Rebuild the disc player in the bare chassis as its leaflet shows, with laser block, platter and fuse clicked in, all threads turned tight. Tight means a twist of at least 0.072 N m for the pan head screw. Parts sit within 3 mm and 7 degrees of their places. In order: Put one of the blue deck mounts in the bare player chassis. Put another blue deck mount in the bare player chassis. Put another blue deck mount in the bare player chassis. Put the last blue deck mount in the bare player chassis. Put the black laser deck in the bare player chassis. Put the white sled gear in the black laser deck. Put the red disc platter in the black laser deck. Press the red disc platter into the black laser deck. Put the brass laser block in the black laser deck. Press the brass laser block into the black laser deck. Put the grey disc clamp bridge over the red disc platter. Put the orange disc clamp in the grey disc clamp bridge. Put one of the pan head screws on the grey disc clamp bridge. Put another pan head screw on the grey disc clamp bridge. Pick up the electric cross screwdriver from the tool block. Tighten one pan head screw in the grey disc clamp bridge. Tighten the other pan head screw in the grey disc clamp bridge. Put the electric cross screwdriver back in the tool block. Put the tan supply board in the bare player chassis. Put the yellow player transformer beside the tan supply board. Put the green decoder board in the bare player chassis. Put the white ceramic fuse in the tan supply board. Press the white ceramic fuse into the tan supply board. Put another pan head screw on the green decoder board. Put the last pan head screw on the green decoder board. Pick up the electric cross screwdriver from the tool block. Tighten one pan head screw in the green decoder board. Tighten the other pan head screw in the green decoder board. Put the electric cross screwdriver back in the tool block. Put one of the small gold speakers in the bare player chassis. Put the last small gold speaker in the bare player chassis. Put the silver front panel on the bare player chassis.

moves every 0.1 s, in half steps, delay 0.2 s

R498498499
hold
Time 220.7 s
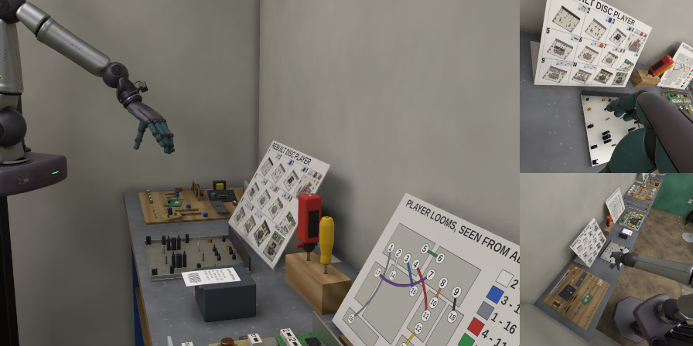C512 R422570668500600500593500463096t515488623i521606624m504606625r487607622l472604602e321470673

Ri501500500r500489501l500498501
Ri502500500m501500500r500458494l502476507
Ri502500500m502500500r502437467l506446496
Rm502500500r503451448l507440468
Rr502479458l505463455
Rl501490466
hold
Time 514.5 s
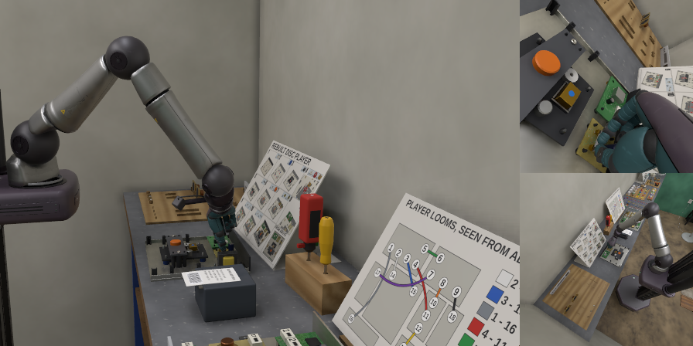C512 R477626612521598506476499597000t514536623i517550622m506544570r490540562l479539556e425505587

Rm500500497r500501498l500501498
Ri499505502
R497494503t501501500l500501500
R499476504t501498500i499509502m500500502r500500502l500500502
R493456508t500496501i498511502m500501504r500498503l500499504
R484436518t500495501i499509501m500500504r500499506
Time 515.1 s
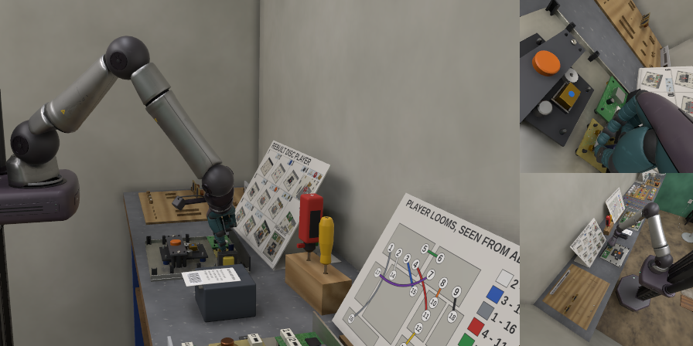C512 R476626612520598506476499597000t515535624i517552624m507544567r490541559l479540554e424504587

R463438543l500500503e460446534
R439454575m500500502
R421474597m500500502l500500502
R418488600m500500502
R429494587
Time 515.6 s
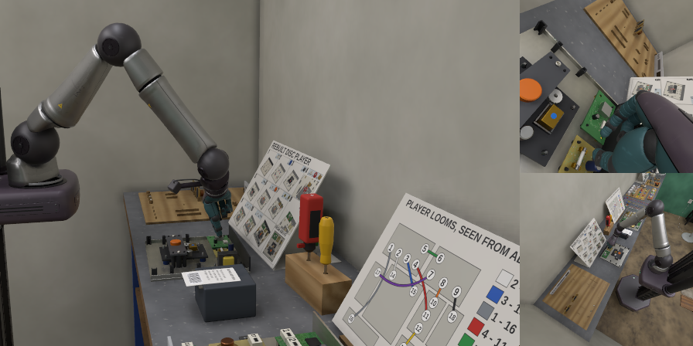C512 R471616621521598506475499597008t515531624i516563625m507544572r490540566l478540559e416494593

R444498564m500500501l501500500
R462500542
R478500523
hold
hold
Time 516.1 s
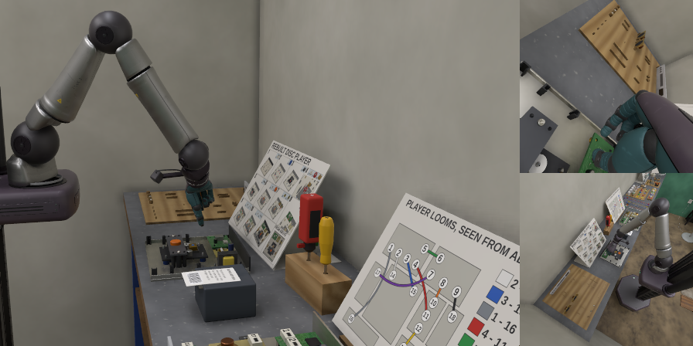C512 R459615635521598506476499597008t515530625i516563625m507544574r490540566l479540559e412490597

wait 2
Rt500499500i499502501
Rt500490502i499512503
Rt500475502i499525502
Rt501468500i500532498
Rt501469497i501529496
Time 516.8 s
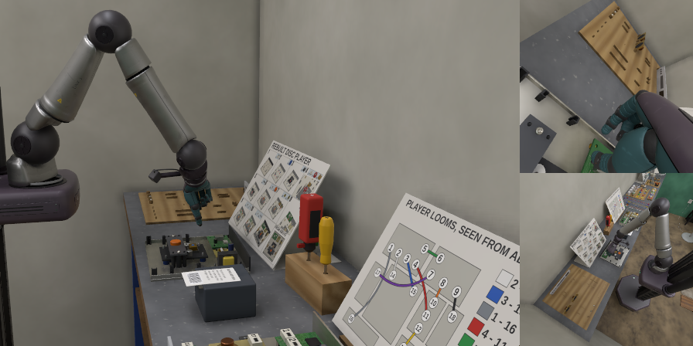C512 R458615636520598506475499597035t515513627i514583628m507544574r490540566l479540559e412490597

Rt500480496
hold
hold
hold
hold
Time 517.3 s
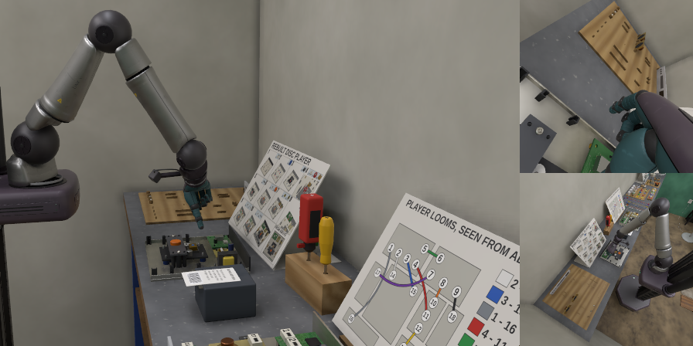C512 R458615636520598506475499597072t515488623i515606624m507544574r490540566l479540559e412490597

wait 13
R494492513t500506502i499494502
R490484532t500516501i499482498
R479476567499504502500t500516499i500484498
R467470599499508504500t500511497i500489493
R457466625499512504500t500508492i501488484e469472558
R448464639501516504500t501511485i501489486e466472563
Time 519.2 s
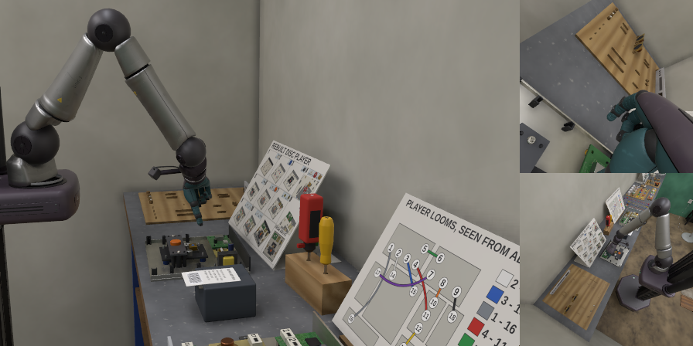C512 R457613642520598506477499597047t515504623i515588622m507544574r490540566l479540559e410487600

R442464645501518504500t501509486i502491491
R439466647500518506500t501510491i501491498
R438468646500518506500t501510497i501488500
R436470645502518507500t501511499i500495500
R434474645503520505500t501509499i501495500
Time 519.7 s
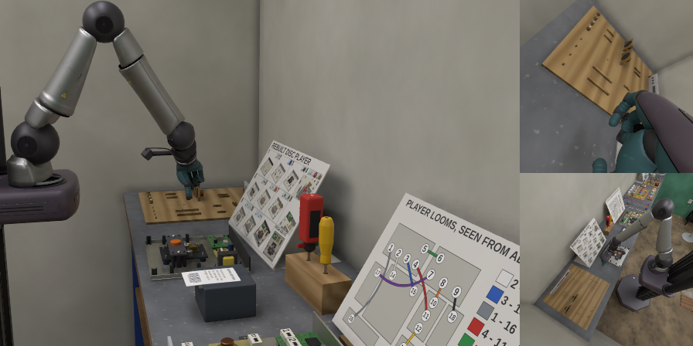C512 R445605674516599503489499599020t517521607i517568608m507544574r490540566l479540559e404483613

R432476644503520505500
R430480644503522505500t499495499i500497499
R428482643502522507500t500497499i501495498m500500498r500501498l500500498
R425488640504522508500t500501500i499500500m500500501r500500501l500499500
R425494640504524508500t501503501i500501501r500500501
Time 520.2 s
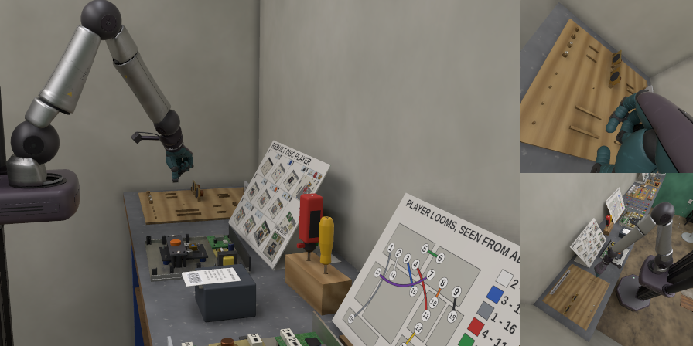C512 R433601700513599502502498600013t517526606i518563607m507544574r490540566l479539559e399482627

R423502639504524508500t500504501l500500501
R424510637505526506500t500501499i500498499m500500499
R422520637505526506500t500502500i500501500m499500500
R421532632505526506500t500501500i500501500
R423550627505528506500
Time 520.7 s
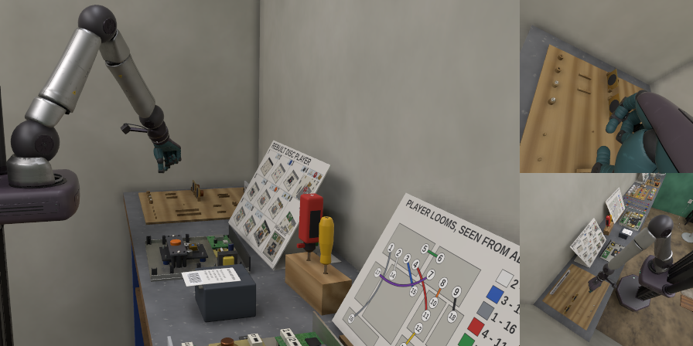C512 R417602732507600502521496598008t517530606i518562607m506544574r490540566l479539559e388485649

R428564616506528506500
R441578595506524506500
R457586570505520506500
R474580542503514503500e533564550
R485566521e554548527
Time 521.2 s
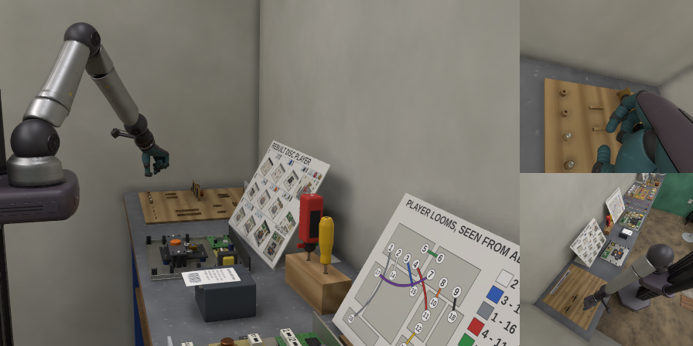C512 R404614753503600504537495593008t517531606i518564608m506544574r490540566l479539559e373498672

R494540506
hold
hold
hold
hold
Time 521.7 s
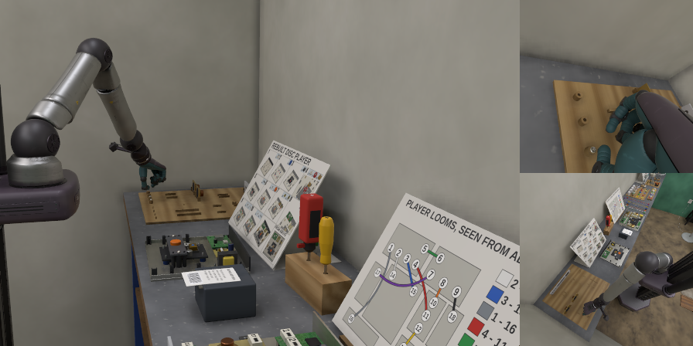C512 R402624758502600505541494591008t517531606i518564608m506544574r490540566l479539559e380504675

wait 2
R499498496
R500498494
hold
R500498494
hold
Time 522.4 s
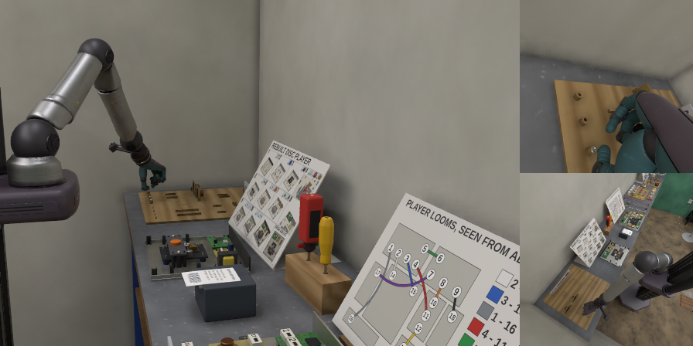C512 R402624757502600505541494591008t517531606i518564608m506544574r490540566l479539559e381504675

hold
hold
R501514496
R502528494
R502536494
R501530496
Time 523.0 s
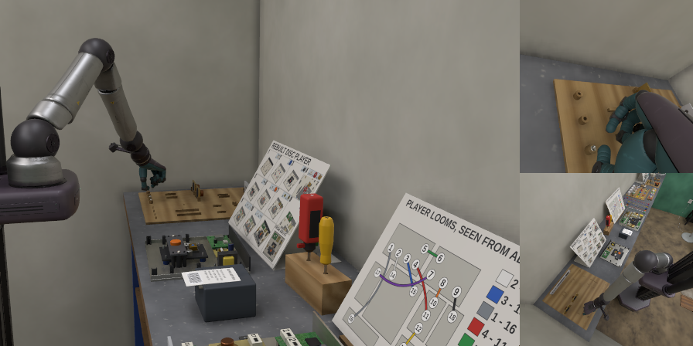C512 R402625757502600505541494591008t517531606i518564608m506544574r490540566l479539559e383506675

R499524497
R499520497
hold
R499506497
hold
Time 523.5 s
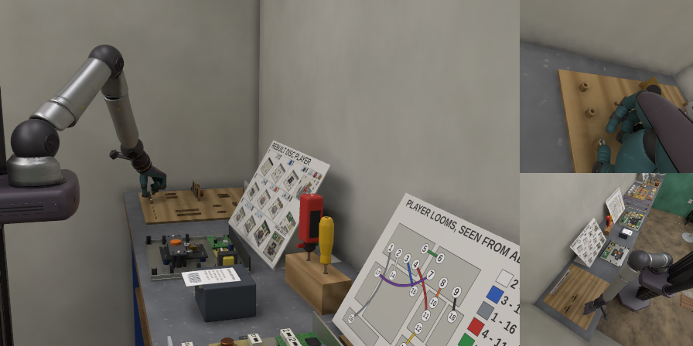C512 R403631757502600505541494591008t517531606i518564608m506544574r490540566l479539559e388510676

hold
hold
Rt500505500i500495500
hold
Ri500495500
R501498498t500498499i500495500
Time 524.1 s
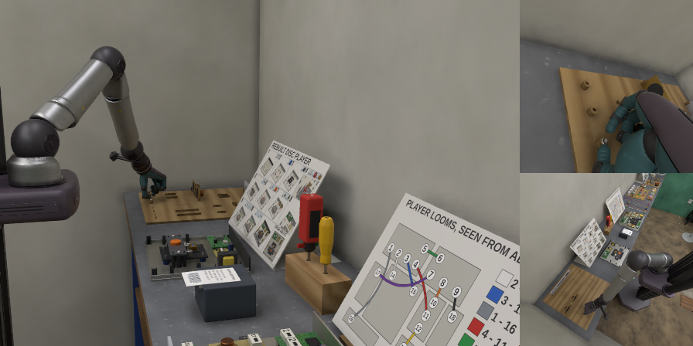C512 R402632757502600505541494591005t517532607i518561608m506544574r490540566l479539559e389510676

Ri501495500
Ri501495500
Ri501495500
Rt501501500i500499499
Rt501504499i500497497m500500498r500500498l500500499
